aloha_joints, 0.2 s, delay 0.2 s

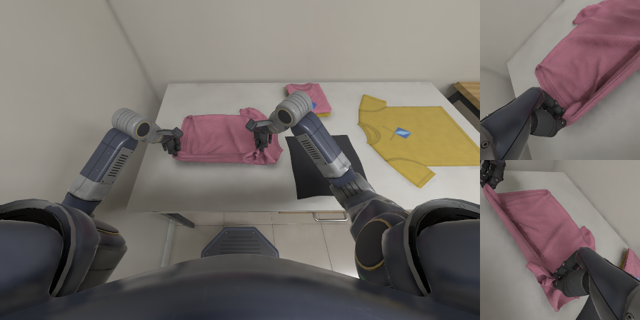R joints 30 44 -60 104 39 -98 25, 447 -77 902, -26 -1 -96, 89 38 -25, 0, tips 14 39 125, 22 51 126, 4 50 125, -13 47 122, -28 49 109. L joints 68 50 -80 106 44 -86 21, 446 257 864, -25 2 -97, -96 11 25, 0, tips 14 -41 124, 22 -51 126, 4 -50 125, -12 -47 122, -28 -49 110. Torso joints 566. Base. Head 0 60. Camera 99 1 1410, 50 0 -87, 0 -100 0
[1.186, 0.871, -1.396, 1.852, 0.775, -1.509, 0.362, 0.00, 0.014, -0.041, 0.124, 0.022, -0.051, 0.126, 0.004, -0.050, 0.125, -0.012, -0.047, 0.122, -0.028, -0.049, 0.110, 0.527, 0.766, -1.042, 1.814, 0.680, -1.713, 0.431, 0.00, 0.014, 0.039, 0.125, 0.022, 0.051, 0.126, 0.004, 0.050, 0.125, -0.013, 0.047, 0.122, -0.028, 0.049, 0.109, 0.566, 0.000, 0.000, 0.000, -0.002, 1.048]

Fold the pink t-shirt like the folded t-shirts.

[1.184, 0.870, -1.397, 1.851, 0.773, -1.507, 0.363, 0.00, 0.020, -0.075, 0.106, 0.019, -0.031, 0.117, 0.005, -0.040, 0.120, -0.012, -0.047, 0.122, -0.028, -0.049, 0.110, 0.529, 0.763, -1.044, 1.810, 0.677, -1.708, 0.426, 0.00, 0.020, 0.076, 0.105, 0.019, 0.030, 0.116, 0.005, 0.040, 0.120, -0.013, 0.048, 0.122, -0.028, 0.049, 0.109, 0.566, 0.000, 0.000, 0.000, 0.000, 1.046]
